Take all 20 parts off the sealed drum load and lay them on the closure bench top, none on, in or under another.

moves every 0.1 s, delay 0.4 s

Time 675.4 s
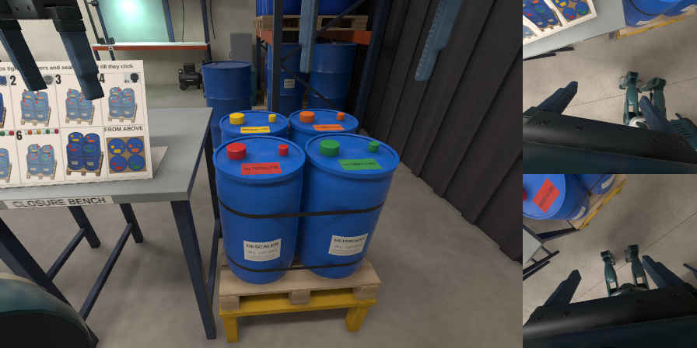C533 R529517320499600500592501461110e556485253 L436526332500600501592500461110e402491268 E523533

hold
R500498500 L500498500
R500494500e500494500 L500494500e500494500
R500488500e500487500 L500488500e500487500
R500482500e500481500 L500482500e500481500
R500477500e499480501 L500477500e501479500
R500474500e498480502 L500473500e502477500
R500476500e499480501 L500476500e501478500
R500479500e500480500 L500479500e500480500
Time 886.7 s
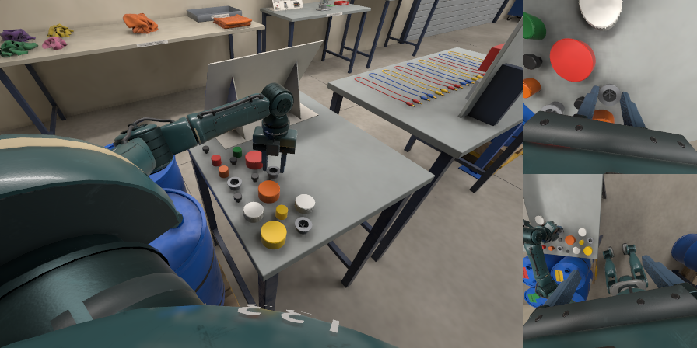C544 R555512309500600500577501436110e560481238 L511624376500600500599500483039e446576339 E540544

hold
hold
hold
Re501493498 L499491500e499493500
L497480500
L485471499
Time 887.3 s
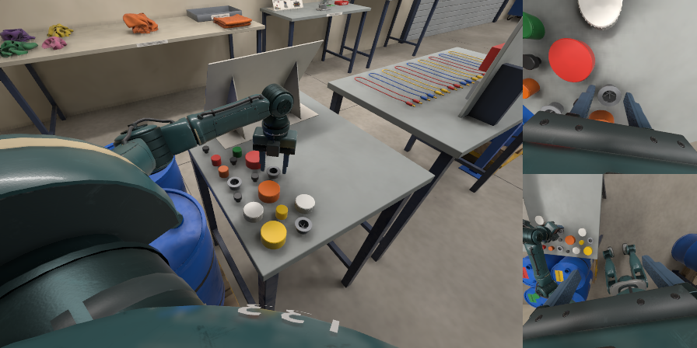C544 R555512309499600500577501436110e560481238 L511624376500600500599500483052e446576338 E540544

L471470496
L457475496
L448485495500500500525
L443493495
L442497494
L442499494
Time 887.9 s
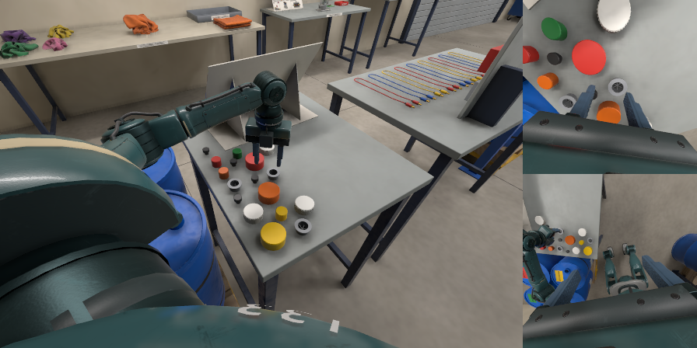C544 R555513309499600500577501436110e560480238 L504615376500600500599500483052e440572338 E540544

L443500494499500500500
L443500494
L443500495
L442500494e481448474
L443500494e486454473
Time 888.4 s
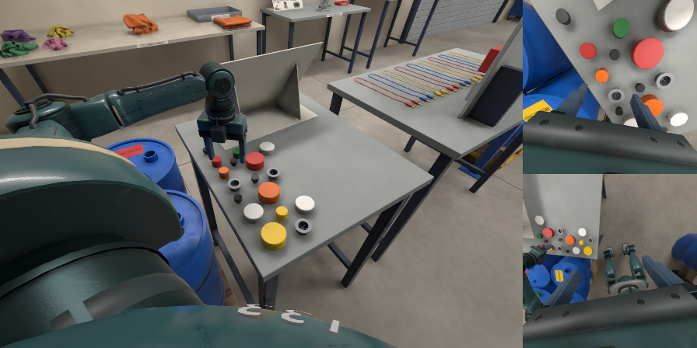C544 R555513309499600500577501436110e561480238 L475611373500600501599500483077e414558329 E540544

L443500495
L442500495
L443500495
L442500495
L443500494
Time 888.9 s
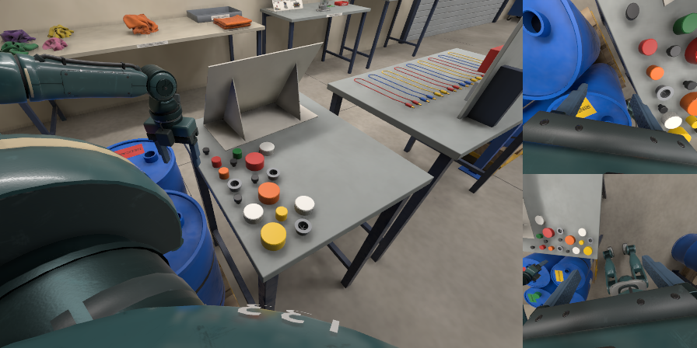C544 R555513309499600500577501436110e561480238 L445611369501600500599499483077e401531314 E540544

L443500494
L443500494
L444500495
L442500495
L442500495
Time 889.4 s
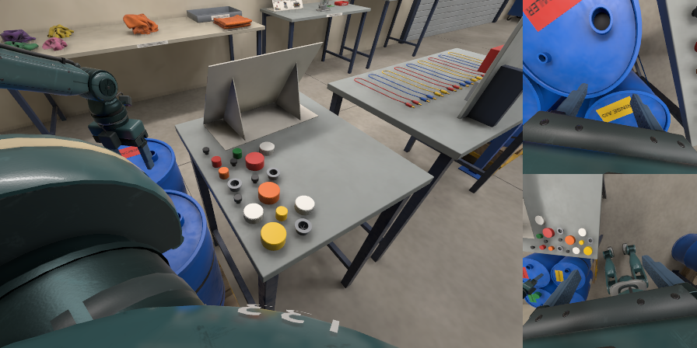C544 R555513309499600500577501436110e560480238 L418611367501600500599499483077e397519303 E540544

L443500495
L444501495
L444502495
L445505495
L454510496
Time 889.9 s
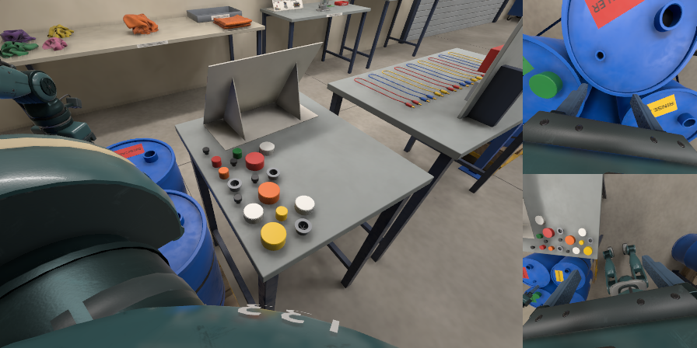C544 R555513309499600500577501436110e560480238 L384611363501600500599499483077e395520298 E540544

L465515497
L480516499
L491514500
L497508500
L499503500
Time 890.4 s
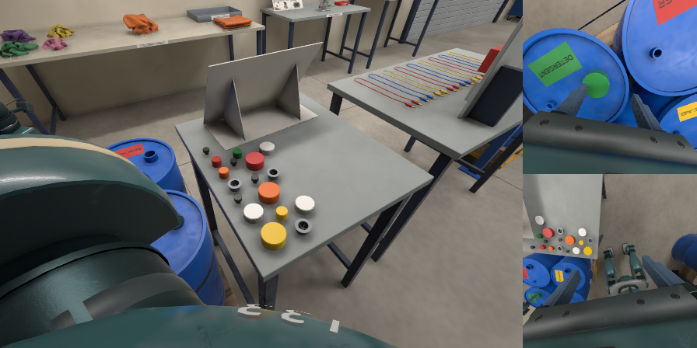C544 R555513309499600500577501436110e560480238 L356613360501600500599499483077e393530302 E540544

hold
hold
hold
hold
L501508499
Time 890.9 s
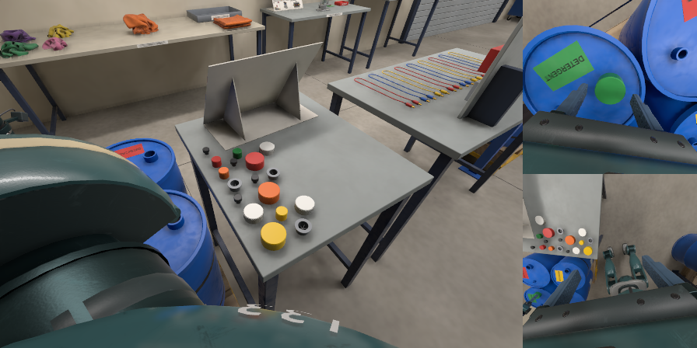C544 R555513309499600500577501436110e560480238 L350618360500600500599500483077e394536306 E540544

L501516499
L501519500
L500515500500500500460
L500509500500500500460
L500503500500500500460
L500501500500500500460
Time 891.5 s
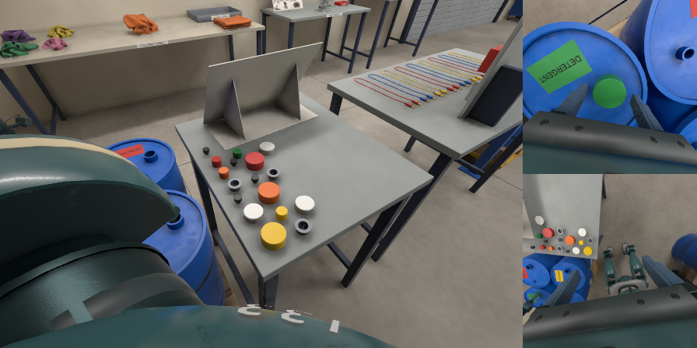C544 R555513309499600500577501436110e560480238 L350623360500600500599500483077e394538306 E540544

L500500500500500500460
L500500500500500500490
L500500500500500500490
L500500500500500500490
hold
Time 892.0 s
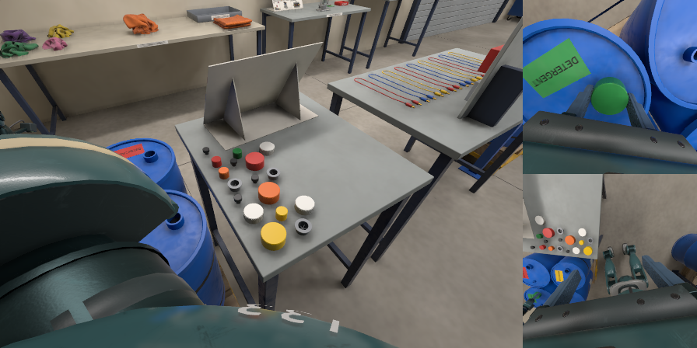C544 R555513309499600500577501436110e560480238 L350626360500600500599500483058e395540308 E540544

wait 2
L500496500
L500491500
L500482500
L503477500
L515472502
L531471506
L545478509
L553489510
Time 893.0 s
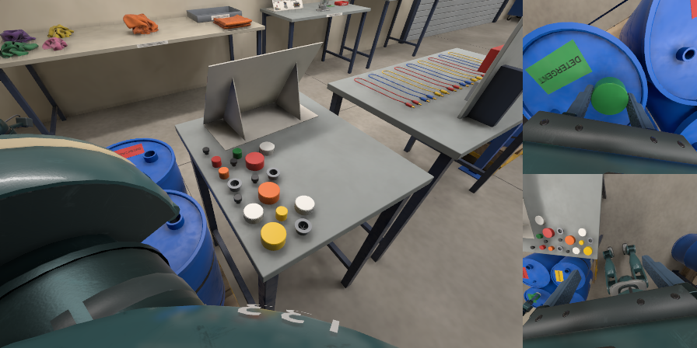C544 R555513309500600500577501436110e560480238 L351621360500600500599500483058e394538307 E540544

L556496510
L556499510e506485503
L557500510e506490507
L557500510
L556500511
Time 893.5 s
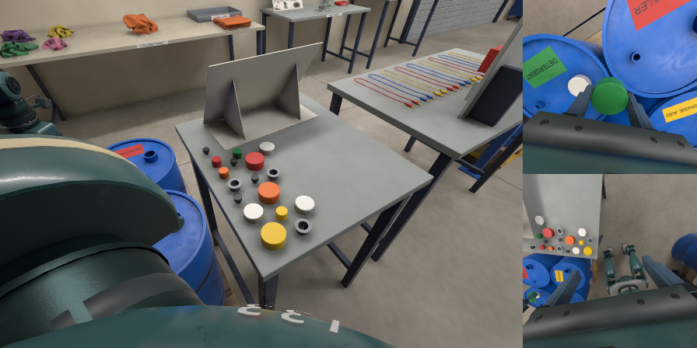C544 R555513309500600500577501436110e560480238 L371610364500600500599500483058e393525300 E540544

L556500511
L556501510
L556500510500500500500
L557500510
L556500511
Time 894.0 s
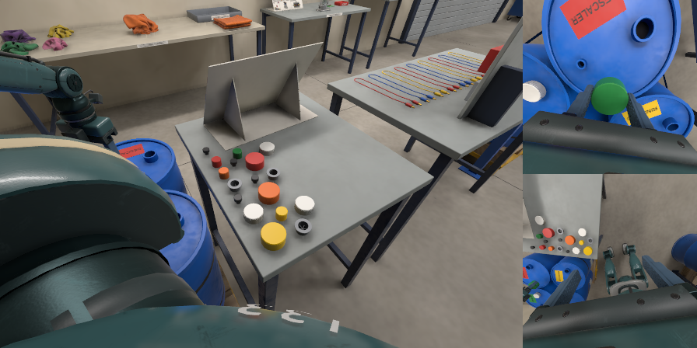C544 R555513309500600500577501436110e560480238 L401610370500600500599500483058e396521302 E540544

L556500511
L556500511
L557500511
L557500511
L555500511
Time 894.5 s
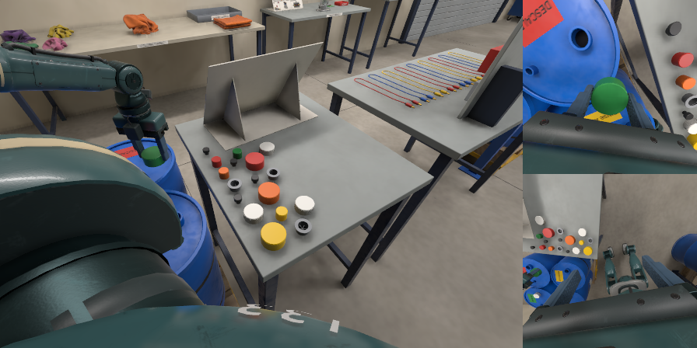C544 R555513309500600500577501436110e560480238 L431610375500600500599500483058e399527311 E540544

L556500511
L556500511
L557500511
L557500511
L557500510
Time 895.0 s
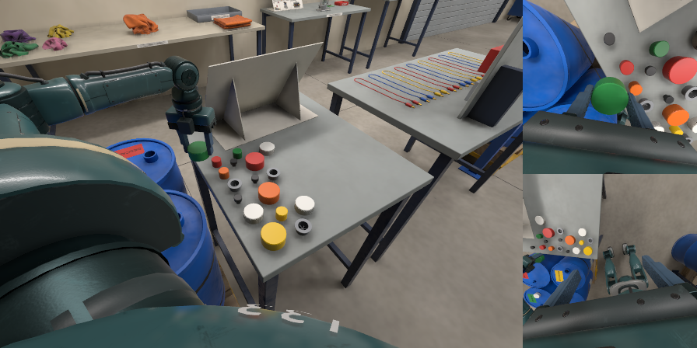C544 R555513309500600500577501436110e560480238 L458610380500600499599500483058e408550325 E540544

L557501510
L556502511
L556506511501500500500
L554512510
L545522509
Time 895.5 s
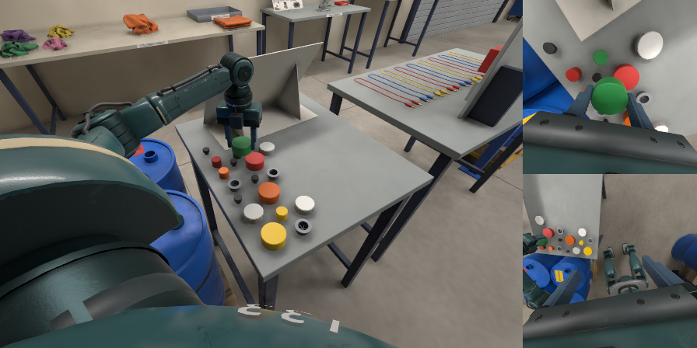C544 R555513309500600500577501436110e560480238 L491610387500600499599500484058e433568337 E540544

L534530507
L519532504
L506529502e506506497
L499523501
L499514500
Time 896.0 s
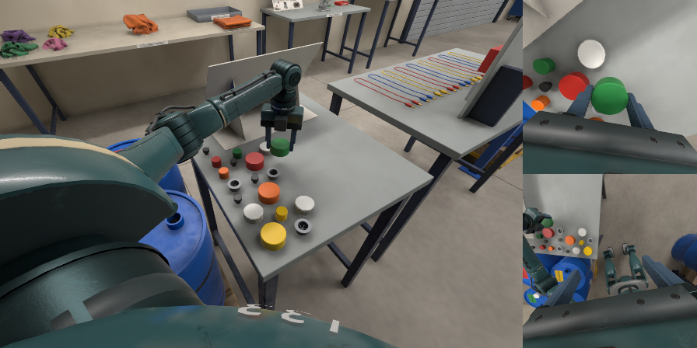C544 R555513309500600500577501436110e560480238 L517617392499600499599500484058e461571342 E540544

L500507500
hold
hold
hold
L500505499500500500512
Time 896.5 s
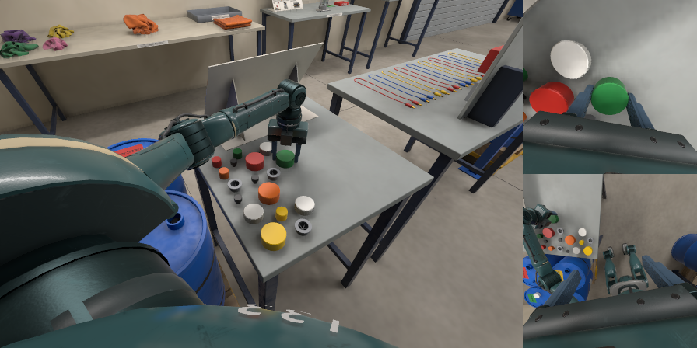C544 R555513309500600500577501436110e561480238 L521628393500600500599500484058e467574341 E540544

hold
hold
L499500501
hold
hold
hold
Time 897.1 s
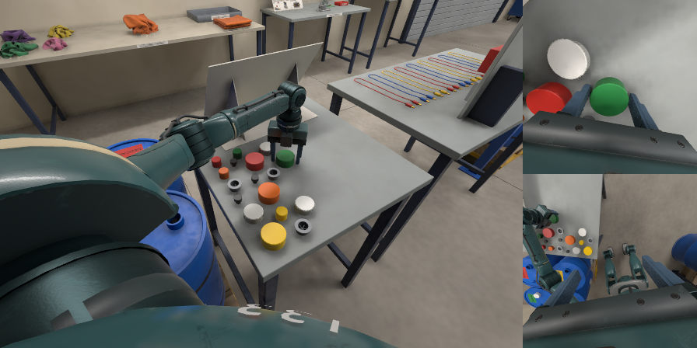C544 R555513309499600500577501436110e560480238 L521629393500600499599500483067e467575340 E540544

L500491500
L499480499
L493468499500502500500
L484463497500506500500
L468468495500511500500
L455479491500515500497
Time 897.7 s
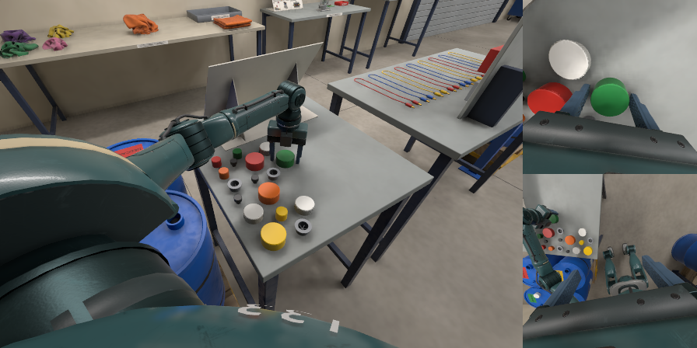C544 R555513309499600500577501436110e560480238 L520628393500600500599500483070e466574340 E540544

L448489490499517501500
L446495490499519501500
L446499489499519500500
L445500489499518500500
L445500489499518500500
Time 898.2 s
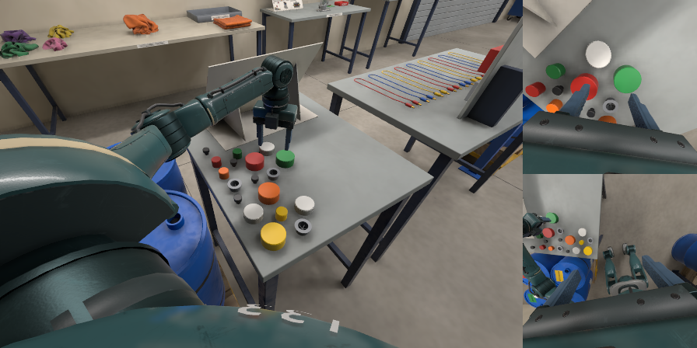C544 R555513309499600500577501436110e560480238 L508612390500600501595500470070e452570342 E540544

L446500490500519500500
L446500490500519500500
L446501490499518500500
L446500490499518500500
L446500489500518500500
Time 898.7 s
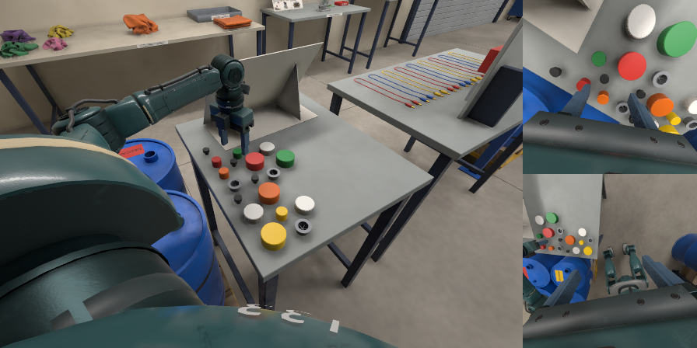C544 R555513309499600500577501436110e561480238 L479611385500600500580500439067e425564334 E540544

L446500489500518500500e478454475
L446500489499518500500e485460477
L446500490499518500500e488466477
L445500490500519500500
L446500490500519500500
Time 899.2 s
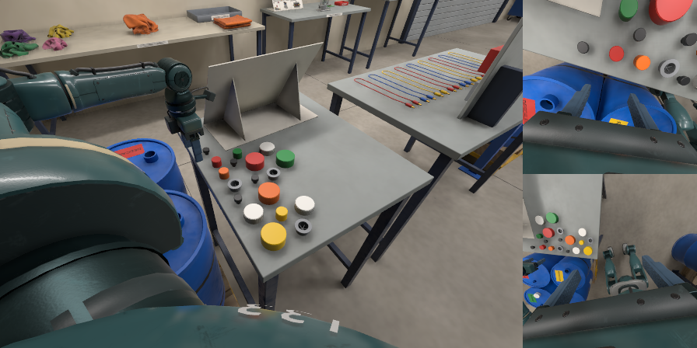C544 R555513309499600500577501436110e561480238 L451611379500600500554500416067e405543321 E540544

L446500490500519500500
L446500490500519500500
L446500490500519500500
L446500490500519500500
L446500490500519500500
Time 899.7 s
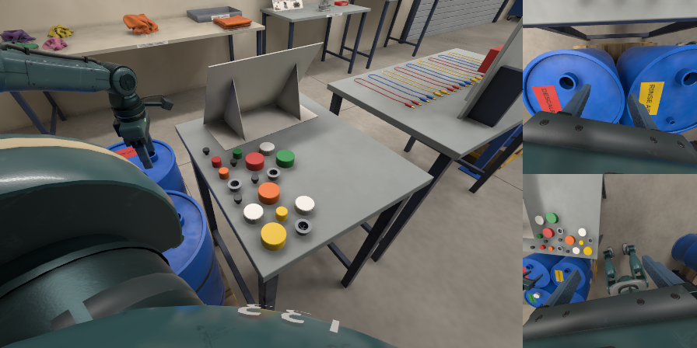C544 R555513309499600500577501436110e561480238 L422611374500600500523500403067e398526309 E540544

L446500490500518501500
L446500490500519501500
L446500490500519500500
L446501490500519500500
L447503491500519500500
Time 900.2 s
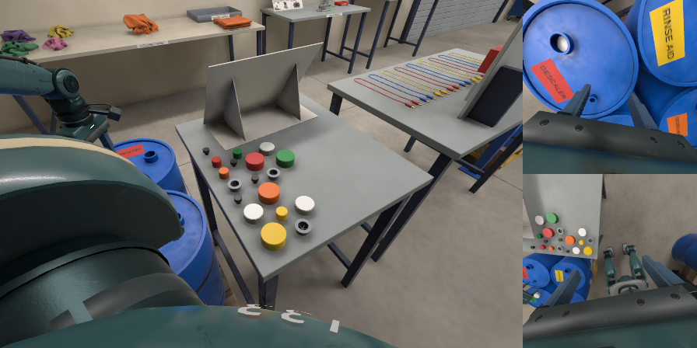C544 R555513309499600500577501436110e561480238 L393611368500600500489500401067e395522301 E540544

L450506492500518500500
L458511493500514501500
L469516494500511501500
L483517497500507500500
L493514499
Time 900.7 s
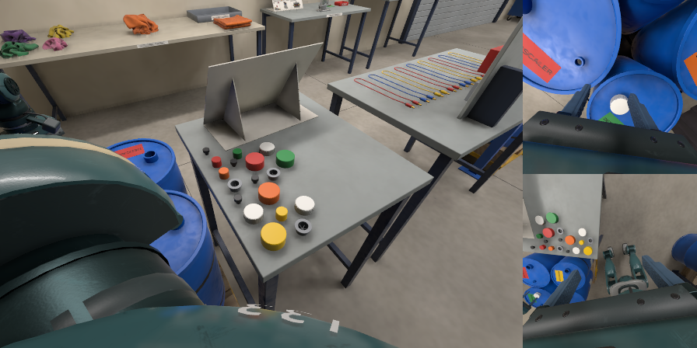C544 R555513309499600500577501436110e561480238 L364611362500600500457500410067e392528299 E540544

L498508500
hold
hold
hold
L499507500
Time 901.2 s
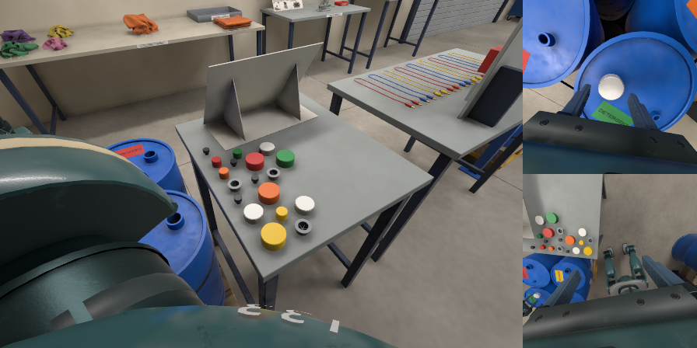C544 R555513309499600500577501436110e561480237 L350619360501600500442500418067e393538304 E540544

L498514499
L499516500
L499513500500500501460
L500508500500500501460
L500504500500500500460
L500501500500500500460
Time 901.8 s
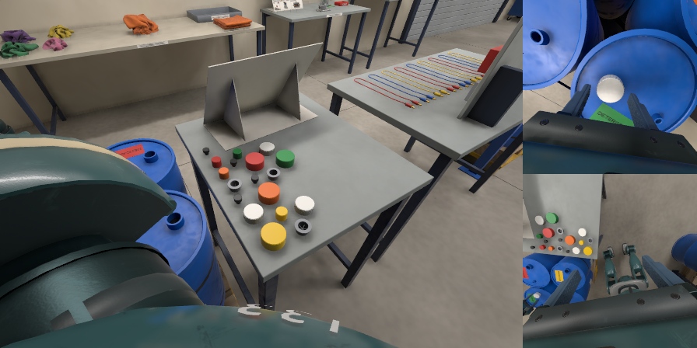C544 R555513309499600500577501436110e560480238 L350622360500600500442500418067e394540306 E540544

L500500500500500500460
L500500500500500500490
L500500500500500500490
L500500500500500500490
hold
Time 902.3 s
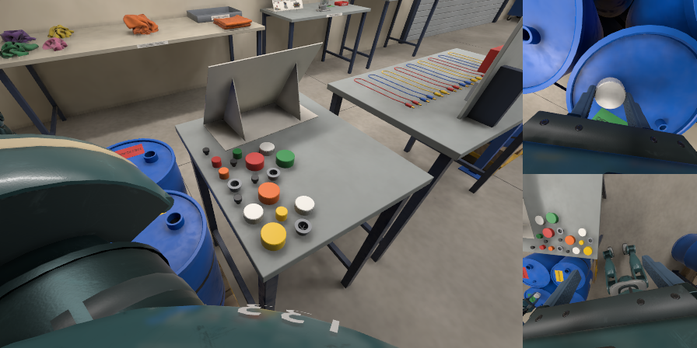C544 R555513309499600500577501436110e560480238 L350626360500600500442500418049e394542307 E540544

hold
L500500500500477500500
L500500500500455500500
L500500500500445500500
L500500501500444501500
L500500501500444501500
L500500501500444500500
L500500502500443500500
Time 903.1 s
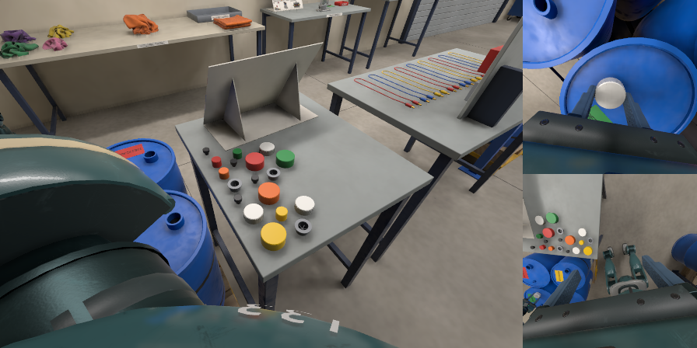C544 R555513309499600500577501436110e560480238 L350626359500600500480500402049e395541307 E540544

L500500502499443500500
L500500503499444500500
L500500503500445500500e500502502
L499500504500444500500
L499500504501444501500
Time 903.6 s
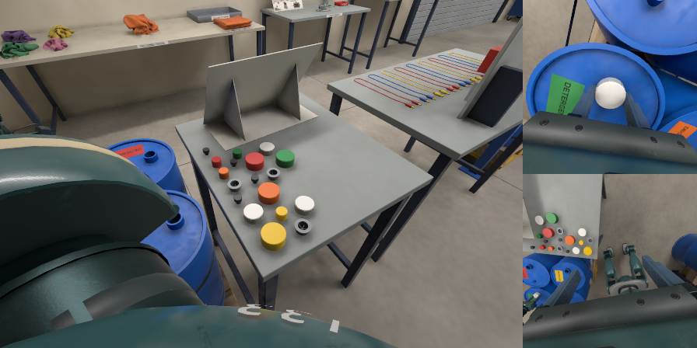C544 R555513309499600500577501436110e560480238 L350626359500600500566500424049e395540308 E540544

L498500504501444501500e499501499
L497500504501444501500
L497500504501444502500
L496500504500444502500e500502500
L496500503500444502500e500500499
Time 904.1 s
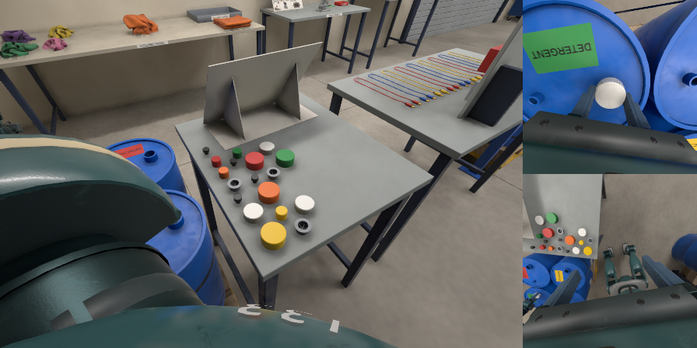C544 R555513309499600500577501436110e560480238 L350625359501600499596499527049e396539309 E540544

L496500503500444502500
L495500502500444502500e500500501
L495500502499444502500e501501499
L495500502499444502500e500502500
L496500501499444502500e500500502
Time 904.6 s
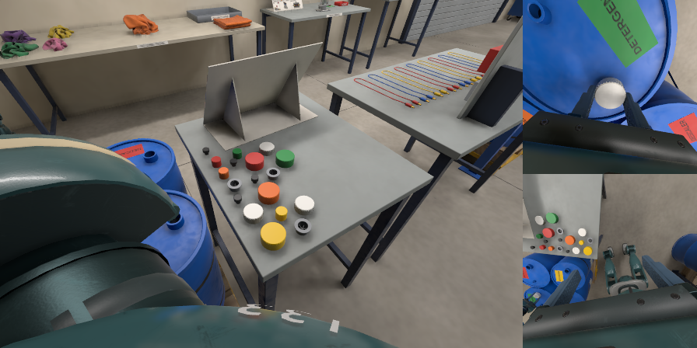C544 R555513309499600500577501436110e560480238 L351625359502600500528500596049e395540309 E540544

L496500500499444502500e500499502
L496500500499444501500e500501502
L496500500499444501500e500502501
L497500499499444501500e500500502
L497500499499444501500
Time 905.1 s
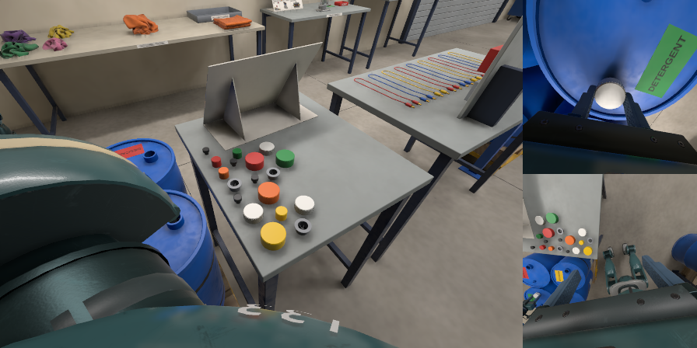C544 R555513309499600500577501436110e560480238 L351625360501600501440500580049e395539308 E540544

L497500499499448500500
L498500499499466500500
hold
hold
hold
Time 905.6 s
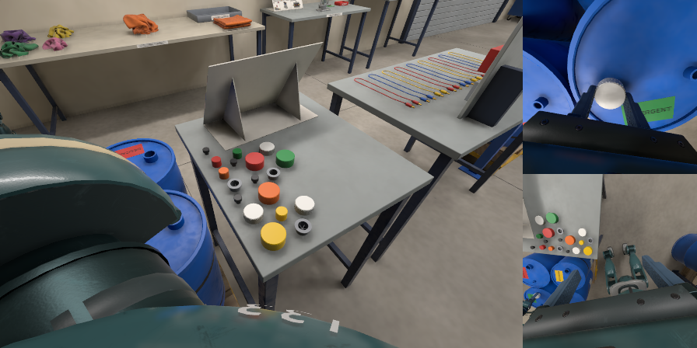C544 R555513309499600500577501436110e560480238 L350625360500600501402500482049e395539308 E540544

L499500499500500500512
hold
L499500499
hold
L500500500499512500500
L500500500500533500500
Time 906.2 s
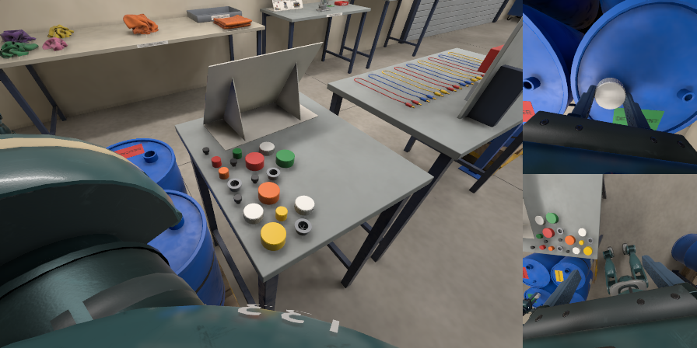C544 R555513309499600500577501436110e560480238 L350625360500600501407500462050e396538309 E540544

L500500500500549500500
L500500500500555500500
L500500500500555500500
L500500500501555500500
L500500500501555499500
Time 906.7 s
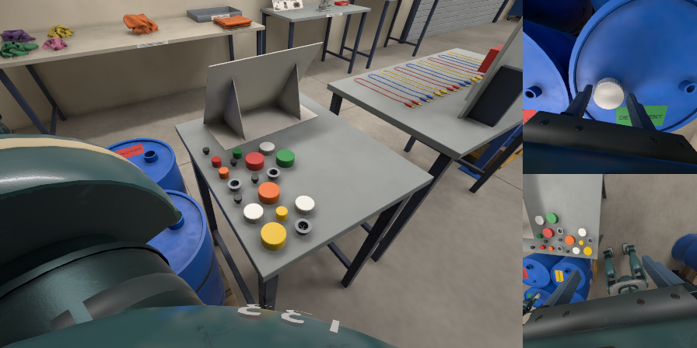C544 R555513309499600500577501436110e560480238 L350625360500600500402500483061e396539309 E540544

L500499500500556499500
L500500501500556500500
L500500500500555500500
L500500500500555500500
L500500500500555500500
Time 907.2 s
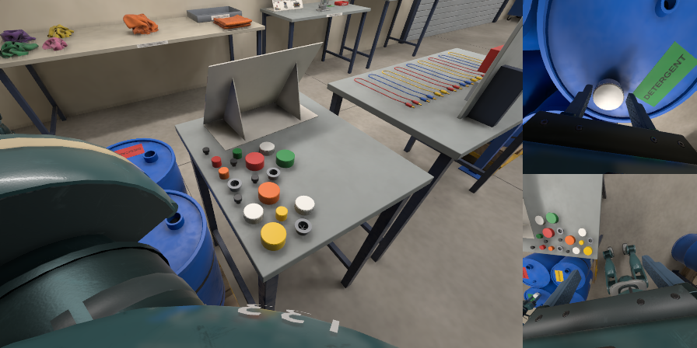C544 R555513309499600500577501436110e560480238 L350625360500600501432500573061e394540307 E540544

L500500500500555500500
L500500500500555499500
L500500500500555499500
L500500500500555500500
L500500500500555500500
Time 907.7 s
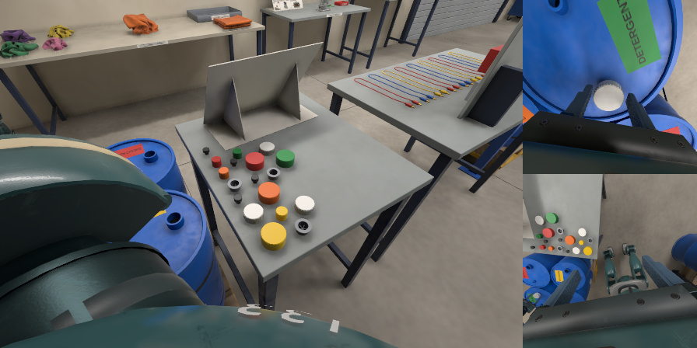C544 R555513309499600500577501436110e560480238 L350625360500600500526500596061e394542306 E540544

L500499500501555500500
L500500500501555500500
L500500500500555500500
L500500501500555500500
L500500500500555500500
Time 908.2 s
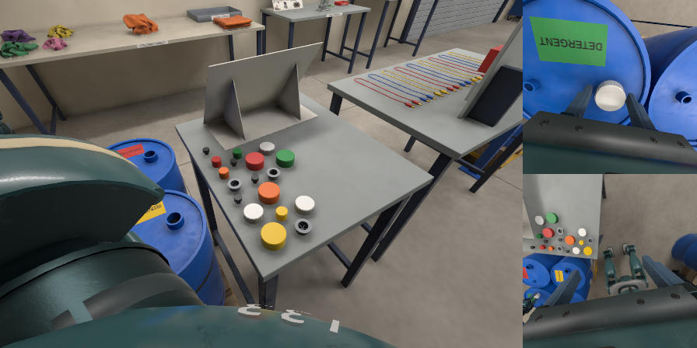C544 R555513309499600500577501436110e560480238 L350625359500600499592500539061e393543305 E540544

L500500500500555500500
L500500500500555500500
L499500500500543500500
L500500500500521500500
hold
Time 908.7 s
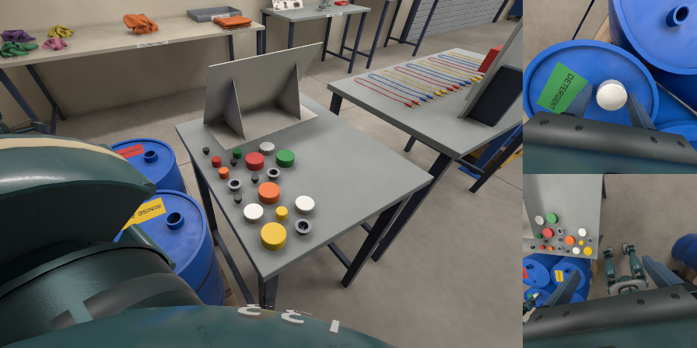C544 R555513309499600500577501436110e560480238 L350625359500600500576500435061e392545303 E540544

L500500500500500500500
L500500500500500500460
L500500500500500500460
L500500500500500500460
L499500502501500500460
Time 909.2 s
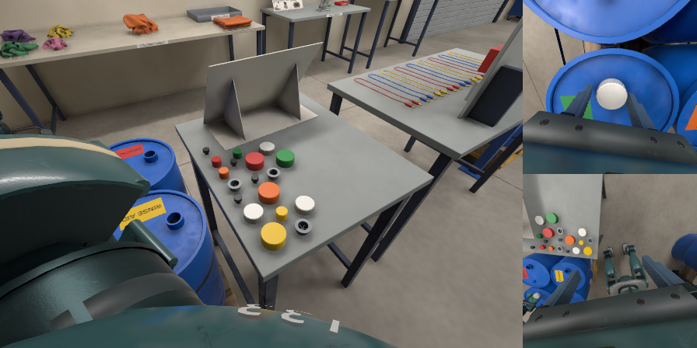C544 R555513309499600500577501436110e560480238 L350625360500600500527500404061e392546302 E540544

L499500503501500500490
L499500503501499500490
L499500503501488500490e501496503
L499500503501468501500
L499500503500452501500
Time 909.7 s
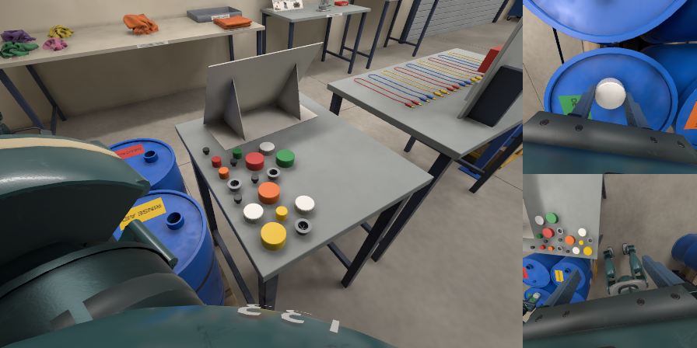C544 R555513309499600500577501436110e560480238 L350625359500600499526499404049e392546302 E540544

L499500503500446501500
L499500503501445501500
L499500503501446501500
L499500503501446501500
L498500504501446501500
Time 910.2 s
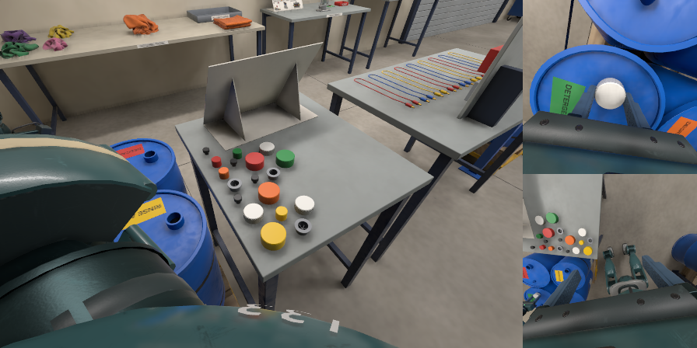C544 R555513309499600500577501436110e560480238 L350625359500600499569499428049e392545303 E540544

L498500504500446501500
L498500504500446501500
L497500504501446502500
L497500503501446502500
L497500503500445502500
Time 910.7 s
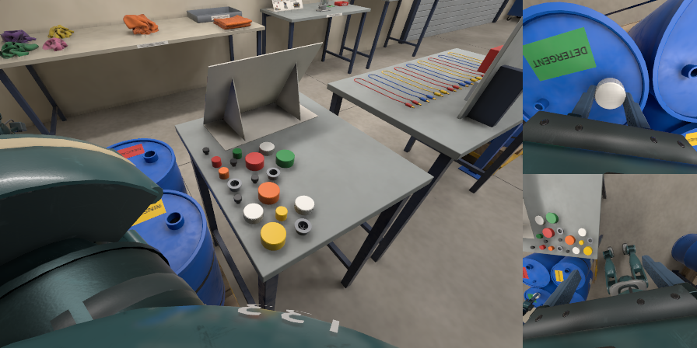C544 R555513309499600500577501436110e560480238 L350625359501600499600499506049e392543304 E540544

L497500503500445502500
L497500503499446502500
L496500502499446502500
L496500502499446502500
L496500502499446502500
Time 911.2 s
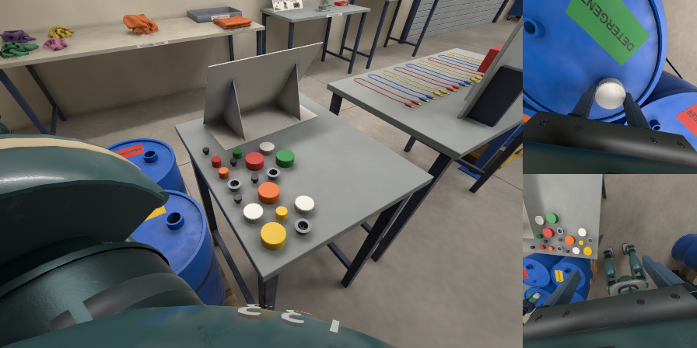C544 R555513309499600500577501436110e560480238 L351625359502600500542499591049e393542305 E540544

L497500501499446501500
L497501501499445501500
L497501501499457501500
L497501501500478501500
hold
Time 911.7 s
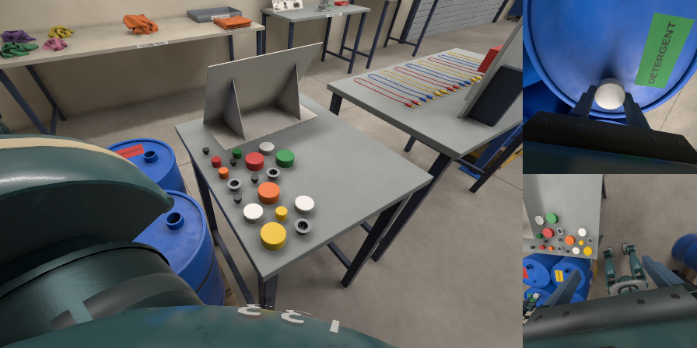C544 R555513309499600500577501436110e560480238 L350624360501600500449500586049e394540306 E540544

hold
L497501500500499500512
hold
hold
hold
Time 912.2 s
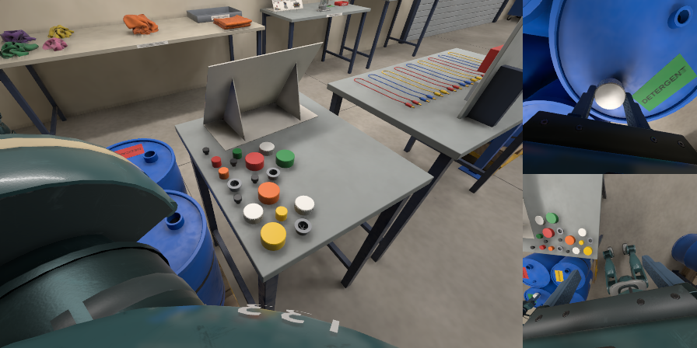C544 R555513309499600500577501436110e560480238 L350624360500600500415500552049e394540307 E540544

L500499500500504501500
L500500501500522500500
L500500500500542500500
L500500500500553500500e500500500
L500499500501555500500
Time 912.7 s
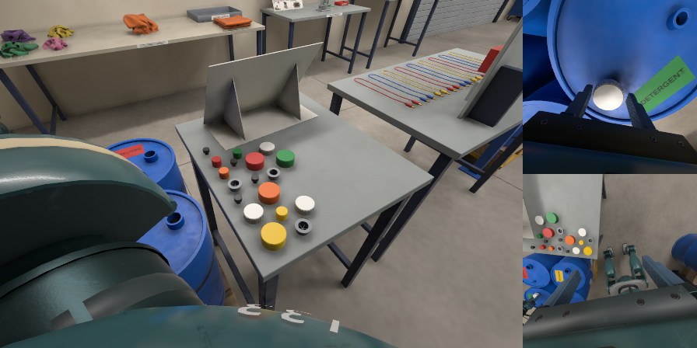C544 R555513309499600500577501436110e560480238 L350624360500600500415500552061e394540307 E540544

L500500500500555499500
L500500500500555500500
L500500501500556500500
L500500500500555500500
L500500500500555499500
